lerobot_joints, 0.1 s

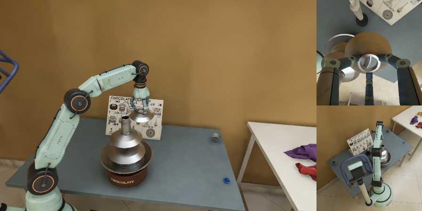R joints 52 19 51 11 98 40, 384 -382 356, 3 -3 -100, 2 -100 3, 49, tips 0 -33 146, 28 16 146, -27 16 145. Torso joints 58. Base. Camera -596 -556 913, 88 7 -47, 10 -99 4
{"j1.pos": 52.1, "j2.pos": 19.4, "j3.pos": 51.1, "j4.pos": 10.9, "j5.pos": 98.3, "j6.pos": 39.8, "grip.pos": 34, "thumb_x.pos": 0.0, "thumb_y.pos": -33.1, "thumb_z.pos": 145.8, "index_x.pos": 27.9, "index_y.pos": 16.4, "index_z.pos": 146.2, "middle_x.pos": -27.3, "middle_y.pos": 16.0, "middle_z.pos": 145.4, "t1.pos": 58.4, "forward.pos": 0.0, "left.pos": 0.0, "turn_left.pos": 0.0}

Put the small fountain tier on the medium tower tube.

{"j1.pos": 55.1, "j2.pos": 17.0, "j3.pos": 47.6, "j4.pos": 11.6, "j5.pos": 104.9, "j6.pos": 38.1, "grip.pos": 24, "thumb_x.pos": 0.0, "thumb_y.pos": -7.2, "thumb_z.pos": 135.1, "index_x.pos": -4.4, "index_y.pos": -4.3, "index_z.pos": 127.2, "middle_x.pos": 3.7, "middle_y.pos": 0.0, "middle_z.pos": 129.4, "t1.pos": 58.5, "forward.pos": 0.0, "left.pos": -0.3, "turn_left.pos": 0.0}
